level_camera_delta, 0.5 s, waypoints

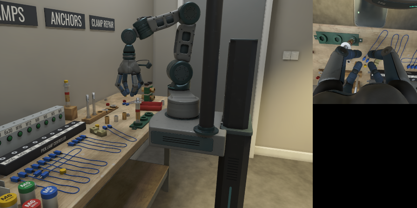R -125 257 1179, 0 100 1, -86 1 -51, 32, tips 0 -25 156, 24 0 155, 0 25 156, -24 0 156. Base. Camera 452, 0 26 97, 100 -1 0

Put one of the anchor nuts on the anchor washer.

R417546329499481501504t500498502i503500502m500502502r498500502
